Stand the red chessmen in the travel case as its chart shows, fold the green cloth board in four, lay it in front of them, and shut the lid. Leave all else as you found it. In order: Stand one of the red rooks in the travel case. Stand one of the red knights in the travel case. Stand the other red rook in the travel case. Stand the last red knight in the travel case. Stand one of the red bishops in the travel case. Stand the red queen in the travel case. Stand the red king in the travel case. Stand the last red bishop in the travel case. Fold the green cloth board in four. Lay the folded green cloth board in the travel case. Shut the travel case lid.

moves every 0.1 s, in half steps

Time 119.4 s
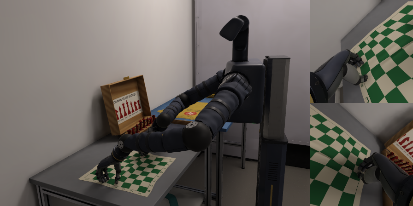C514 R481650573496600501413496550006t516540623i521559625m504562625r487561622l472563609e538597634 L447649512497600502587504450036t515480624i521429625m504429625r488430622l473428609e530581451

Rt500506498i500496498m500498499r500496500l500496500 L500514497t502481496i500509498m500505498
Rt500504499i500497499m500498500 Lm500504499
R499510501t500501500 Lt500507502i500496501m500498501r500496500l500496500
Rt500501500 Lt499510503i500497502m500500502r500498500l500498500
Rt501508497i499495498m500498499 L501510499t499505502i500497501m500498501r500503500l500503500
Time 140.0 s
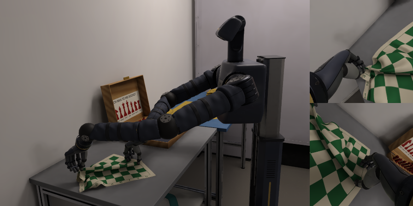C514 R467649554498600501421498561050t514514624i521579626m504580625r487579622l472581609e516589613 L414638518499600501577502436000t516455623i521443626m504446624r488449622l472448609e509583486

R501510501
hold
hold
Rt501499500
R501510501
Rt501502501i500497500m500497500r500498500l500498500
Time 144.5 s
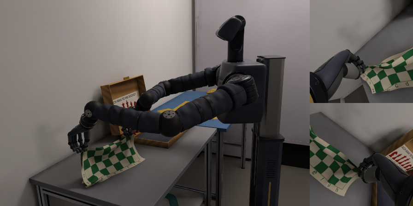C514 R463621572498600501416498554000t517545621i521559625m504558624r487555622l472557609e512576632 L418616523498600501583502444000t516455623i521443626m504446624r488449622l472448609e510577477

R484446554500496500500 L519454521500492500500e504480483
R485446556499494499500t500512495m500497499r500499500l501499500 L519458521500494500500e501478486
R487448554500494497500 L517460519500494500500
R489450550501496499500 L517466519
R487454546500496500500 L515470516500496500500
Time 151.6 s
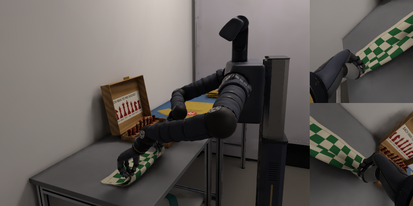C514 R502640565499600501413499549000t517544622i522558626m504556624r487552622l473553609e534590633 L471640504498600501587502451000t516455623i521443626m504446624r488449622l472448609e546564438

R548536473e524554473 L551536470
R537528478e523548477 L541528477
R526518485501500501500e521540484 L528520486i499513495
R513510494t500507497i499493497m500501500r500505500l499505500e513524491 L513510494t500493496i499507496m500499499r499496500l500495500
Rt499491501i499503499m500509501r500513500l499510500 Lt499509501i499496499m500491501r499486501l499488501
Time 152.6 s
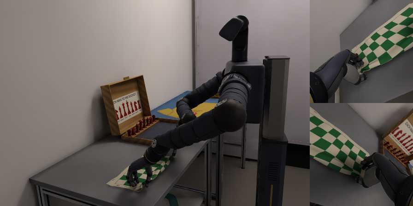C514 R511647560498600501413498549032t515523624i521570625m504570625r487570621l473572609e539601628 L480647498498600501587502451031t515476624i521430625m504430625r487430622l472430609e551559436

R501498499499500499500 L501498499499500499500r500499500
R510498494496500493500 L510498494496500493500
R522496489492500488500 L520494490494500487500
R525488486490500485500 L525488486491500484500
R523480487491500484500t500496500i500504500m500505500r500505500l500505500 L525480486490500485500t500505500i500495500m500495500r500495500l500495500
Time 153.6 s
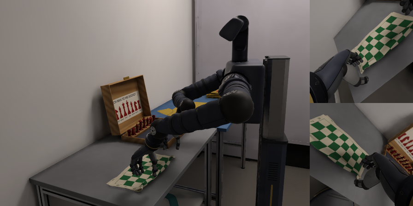C514 R514634556510599495408511537051t515514624i521580625m504581625r487580621l472582610e533589630 L487634497509599494579489439051t515486624i521420625m504420625r487420621l472418610e555553435

R442490482498442504500e496478528 L512488543506558500500
R439500482498442504500 L513498545506558500500
R437504481498442507500 L514502543506558500500
R437504481497442508500 L514502546507558502500
R439504482497440505500 L514502546505558503500
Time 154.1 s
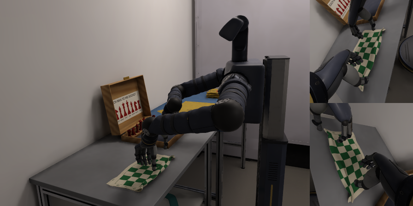C514 R497632550507600499403506477052t515513624i521580625m504580625r487580621l472583610e532583636 L491632510504600496530494405052t515487624i521420625m504420625r487419622l472418610e549560437

R439502482497442505500 L514504546504558502500
R439504482497442505500 L513504545506558500500
R439504479497442505500 L514504543506558500500
R440504481497444505500 L514504543504556502500e454536530
R447504483497450505500e493490474 L510502539504550502500
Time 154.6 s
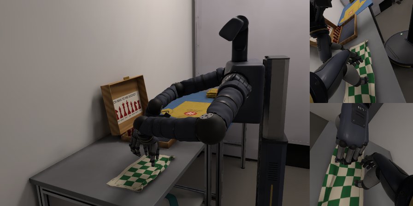C514 R481633544503600501429502430052t515513624i521580625m504580625r487580621l472583610e530580634 L494633522501600499476499403052t515487624i521420625m504420625r487419622l472418610e538572444

R455504486497456505500e495494470 L511500533504544502500
R465502491498468504500e497492476 L508502525503532500500
R478502493497478503500e496498477 L506502516501522499500
R489500497499488501500 L504500507
L501500504
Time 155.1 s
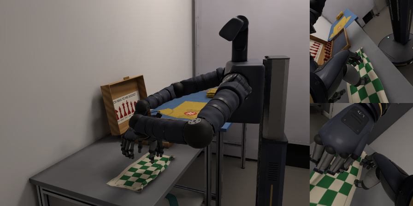C514 R472634542500600499450499413052t515513624i521580625m504580625r487580621l472583610e529578628 L496634528501600501451501413052t515487624i521420625m504420625r487419622l472418610e531577449

hold
hold
hold
hold
R504510496500498500500 L501514499501498501500
R508524491500494500500 L501528499501494501500
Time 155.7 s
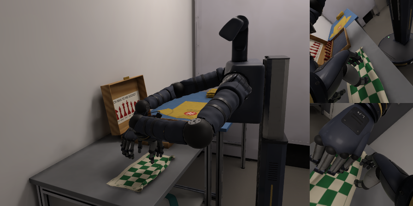C514 R473634541500600499451499413052t515513624i521580625m504580625r487580621l472583610e529579628 L496635528500600501452501412052t515487624i521420625m504420625r487419622l472418610e531577449

R509538486501490501500 L500538500500492500500
R509548486500490500500 L500542500500494500500
R508548491500494500500 L501542501500494500500
R504540496 L501538501
R501530499 L501530501
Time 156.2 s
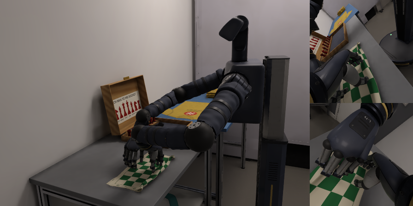C514 R475646539500600499457499410052t515513624i521580625m504580625r487580621l472583610e531586623 L496646528501600501457501410052t515487624i521420625m504420625r487419622l472418610e532580449

R500520500 L500522500
R500510500 L500512500
hold
R501500501
hold
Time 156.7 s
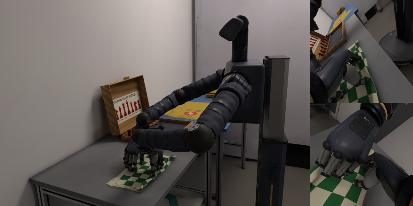C514 R475649539500600499457499410052t515513624i521580625m504580625r487580621l472583610e532587623 L496649528500600501457501410052t515487624i521420625m504420625r487419622l472418610e532582450

hold
R500504500 L500502500
R500506500 L500506500
R500508500 L500508500
R500510500 L500510500
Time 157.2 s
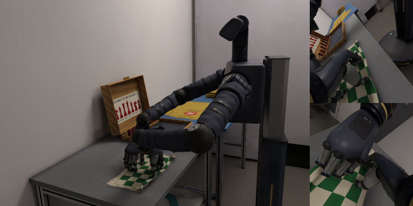C514 R475649539500600499457499410052t515513624i521580625m504580625r487580621l472583610e532588622 L496649528500600501457501410052t515487624i521420625m504420625r487419622l472418610e532582450

R500512500
Rm500501500
Lm501499501
Rt500503500i500498500m500498500r500498500l500497500 Lt500496501i500502501m500502501r500503500l500502500
Rt501508500i500497500m500499500r500495500l500494500 Lt500492500i500503500m500501500r500506500l500506500
Rt501516499i500493500m500497500 Lt501485498i500507499m500503499
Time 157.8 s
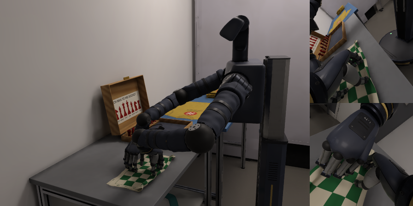C514 R475649538499600500457499410049t514515624i521578625m504579625r487577621l472579610e532588622 L496649529500600501457501410048t515485624i521422625m504422625r487423622l472422610e532582450

Rt502521497i500490499m500495499r500496500 L499508499t501481497i500509499m500505499r500505500l500504500
Rt502520496i500490498m500494499r500496500l500497500 Lt502482497i500510499m500506499r500504500l500503500
R500510503i500491499m500494500r500495500l500495500 L499508499i500508499m500505500r500505500l500504500
Rt500504500m500495501r500494500l500494500 Lt500495499i500506499m500504500r500505500l500506500
Rr500494500l500494500 Lt500500501i500504500m500504501r500505500l501506500
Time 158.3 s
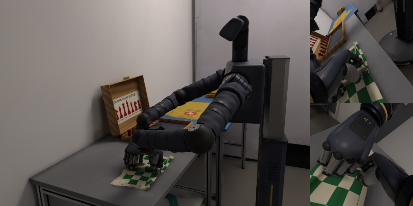C514 R475650538499600499457498410018t516536621i521567624m504571624r487571621l472573610e532588622 L496650529500600502457502410019t516465621i521432624m504429624r487430622l472428610e532582450

R500510503t500501501i500497500m500497500r500495500l500495500 Li500503500r500504500l501505500
Ri500497500m500496500r500496500l500495500 L499508499t500498500i500504500m500503500r500504500l500504499
Rt500503500i500496500r500497500 Lt500495499i500505500m500503500r500504500l500503499
Rt500506498i500494499m500496500r500497500l500497500 L499510496t500492498i500506499m500504500l500502500
Rt500509498i500493499m500496500r500497500l500497500 Lt501491498i500507499m500504500r500503500l500502500
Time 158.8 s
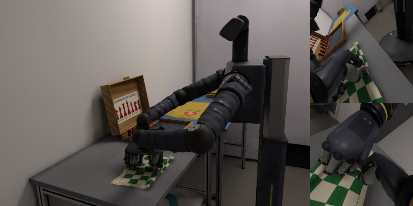C514 R475650538499600499457498410011t516538621i521562624m504565624r487564621l472566610e532588622 L497650529500600502457502410011t516462621i521437624m504435624r487436622l473434609e532582450

Rt501509497i500493499m500496500r500497500 Lt501491497i500507499m500504500l500503500
R500510503t501509497i500493498m500496499r500497500l500497500 Lt501491497i500507499m500504500r500503500l500503500
R500512503t501509497i500492498m500496499r500497500 Lt501492497i500507498m500504499r500503500l500503500
Rl501498500 L497508497t501492497i500507498r500503500l500503500
Rt500508497i499492498m500497500r500498500l501498500 Lt501492497i499508498m500503499r500503500
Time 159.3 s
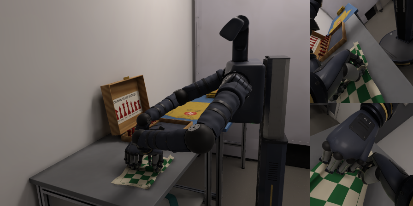C514 R475650538499600499457498410002t517543621i521560624m504560623r487559621l473561610e532588622 L496650529500600502457502410001t516457620i521440624m504441623r487440622l472439609e532582450

Ll500502500
Rt500509497r500498500l500498500 Lt501492497
Ri500492498m500498500 L497510497t501491497i500508498m500502500r500502500l500501500
Rr500498500l500498500 Ll500501500
Rt500510496m500497499 Lt501490497i500509498m500503500r500503499l500501500
Ri500491497r500498500 Ll500502500
Rm500497499l500499500 Lt501489496i499510497m501504499r501503499
Lr501503500l500502500
Lt501488495i499511497
hold
Ri499491497 Lm500504499
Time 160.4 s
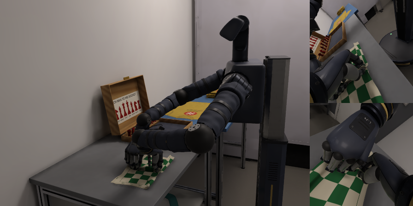C514 R475650538499600499457498410000t517543621i521559624m504558624r487556622l473558610e532588622 L497649529500600502457502410000t516457622i521442625m505443624r488444622l472443609e532582450

Rt500511496m500497499 L497510497t502487495r500502499l500501500
R500500503 L497500497i500511496r500503499
R498484504l500499500 L497484497t502486495m500504499l500501500
R497456503i500490497m500496499r500499500 L499456499l500501500
R500428500 L503430500t501486494i499512496m500504498
R504416502t500511495i500489497r500499500 L505418503t501485494m500505498r500503500l501502500
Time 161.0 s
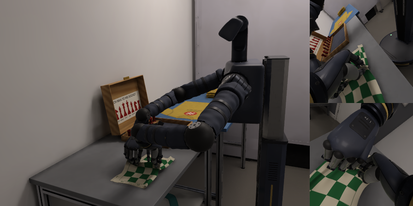C514 R474641538500600499457499410000t517544621i521559625m504557624r487555622l473557610e531584625 L496641528500600501457501410000t516457622i522442625m504444625r487445622l472445609e532579449

R503412503t500512495r500499500l500499500e488450519 L502412506
R501410507m501496499r500499500 L501412507
R504410510t500513495i499489496r500499500 L502412509i499513495
R506412513r500499500l500499500e492444521 L505412512m500505498
R509412516m500496498r500499500e494432527 L507414517
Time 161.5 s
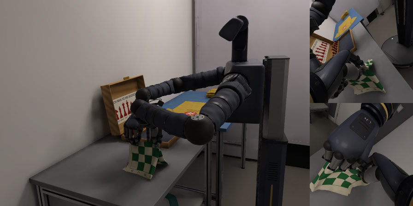C514 R475616541499600499457499410000t517543622i521558625m504557625r487554622l472556610e528570630 L497617530500600501457501410000t516457622i522442626m504444625r487447623l473447609e531573448

R508416525t500514494m500495498r500499500e498440531 L507416526
R508420536i499488496l500499500e502464533 L507420534r500502499e467488524
R507432550 L506432551
R506448567 L506448567499500501500
R505468581r500499500 L505468581
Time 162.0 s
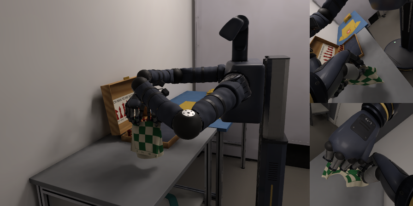C514 R478597552499600499457499410000t517543622i521558625m504556625r487553622l472554610e529560642 L499597542500600501457501410000t516457623i522442626m504444625r487447622l473447609e521571456

R506482588501502499500 L503484588499502499500r501502499
R505496590 L502496589
R502502589e530502570 L502502589
R503502591 L505504590e458504570
R505502590 L505504590500502503500
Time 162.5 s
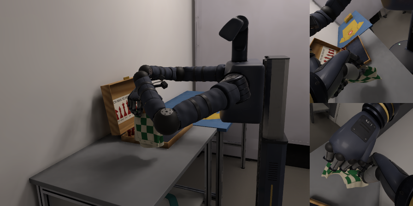C514 R478595577500600500456500410000t517543622i521558625m504556625r487552622l472554610e536560661 L499595566501600500456500410000t516457623i522442626m504444625r487447622l473447609e507574475

R505502590501502499500m500495498 L503504588
R503504591 L505506590
R502504589 L503504588
R503502588 L503504588
R504502585 L504504585
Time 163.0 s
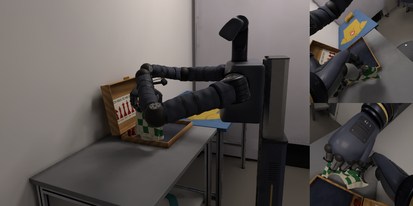C514 R479596601500600500455500411000t517543622i521558625m504556625r487552622l472554610e546563675 L500596591500600499455499411000t516457623i522442626m504444625r487447622l473447609e498574498

R505502581501502499500l500499500e533498537 L504504580500502500500
R504502571 L503502570e492490563
R501500558 L502502557
R500502543 L502500541501500501500
R501502528 L501502528
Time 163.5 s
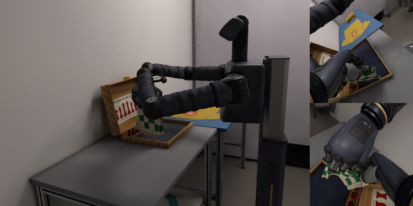C514 R480596619500600501454501411000t517543622i521558625m504556625r487552622l472553610e553563683 L500597608500600499454499411000t516457623i522442626m504444625r487447622l473447609e496573515

R502500514 L499500514
hold
L501500499
L501500499
hold
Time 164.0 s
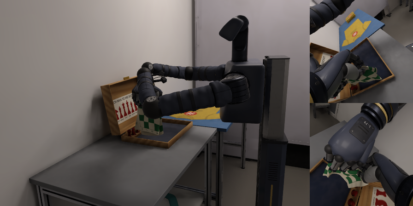C514 R480596621500600501454501411000t517543622i521558625m504556625r487552622l472553610e554563684 L500597610500600499454499411000t516457623i522442626m504444625r487448622l473447609e496573516

hold
hold
hold
hold
hold
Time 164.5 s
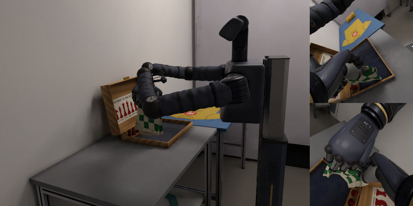C514 R480596621500600501454501411000t517543622i521558625m504556625r487552622l472553610e554563684 L500597610500600499454499411000t516457623i522442626m504444625r487448622l473447609e496573516

hold
hold
hold
hold
hold
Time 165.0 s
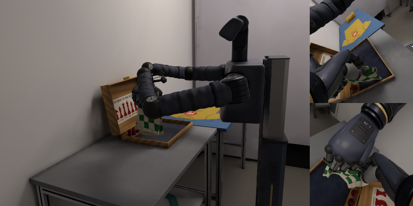C514 R480596621500600501454501411000t517543622i521558625m504556625r487552622l472553610e554563684 L500597610500600499454499411000t516457623i522442626m504444625r487448622l473447609e496573516

hold
hold
R500512503 L503512503
R502528506 L505528506
R508546512 L509544513
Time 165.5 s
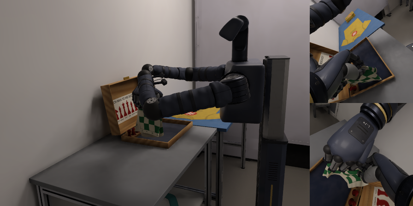C514 R480599622500600501454501411000t517543622i521558625m504556625r487552622l472553610e555565684 L501600611500600499454499411000t516457623i522442626m504444625r487448622l473447609e497574517

R513558521 L514554522
R519558534 L522554534
R526552547 L527550545
R528546553 L530546551
R528544553 L530544551
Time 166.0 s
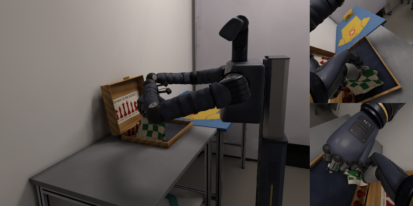C514 R486615633500600501454501411000t517543622i521558625m504556625r487552622l472553610e563572690 L507615623500600499454499411000t516457623i522442626m504444625r487448622l473447609e499581524

R528544550e543512524 L528544550e512514543
R527544551e544510522 L528544550
R528544553e541510519 L528544550
R528546553 L528544553503500500500
R528544553 L528544553
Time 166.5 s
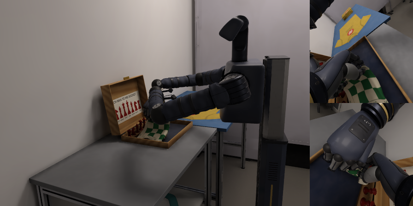C514 R494627647500600501454501411000t517543622i521558625m504556625r487552622l472553610e575576696 L515628637500600499454500411000t516457623i522442626m504444625r487448622l473447609e503586537

R528544553 L528544550e518506548
R528544553 L528544550e514488546
R528544550 L527542551e514482549
R527542548 L527542548e521496548
R526540547 L523538544e527510543
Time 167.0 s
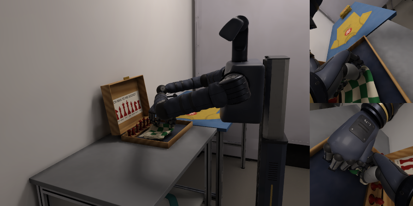C514 R501639661500600501454501411000t517543622i521558625m504556625r487552622l472553610e585579699 L522640651500600499454500411000t516457623i522442626m504444625r487448622l473447609e509585551

R519530537 L519530534e526514536
R513522523500502500500l500501500 L513522523e520510525
R506510510t500505497i499495497m500501499r500506501l499506500 L508510512t500494497i499506497m500499499r500495500l498495501
R501502504500500500500t498489502i500508500m500511501r500511500l499512501 L503502503t499511501i499493499m500489500r500489500l498486501
Rt498477502i500516500m500514500r500522501l500518500 Lt499523502i499485500m500486500r500480500l500479500
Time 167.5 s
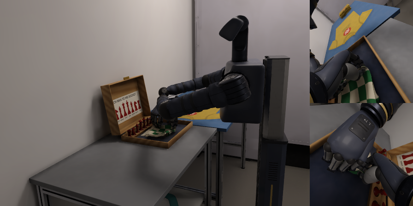C514 R504643666500600501454501411009t516538623i521561625m504562625r487560622l471562610e588580699 L525644655500600500454500411008t516462623i521440625m504438625r487440622l471437610e513587556

Rt498475503i500518501m500513501r500517500 Lt499525502i500482500m500487500l501483499
Rt499484501i500511500m500510500r500511499l500512499 L499500499500502500500t500515501i500489501m500490501r500489499l501489499
Rt500494500i500503500r500504499l501507499 Li500496500r500495499
Lt500501500
hold
hold
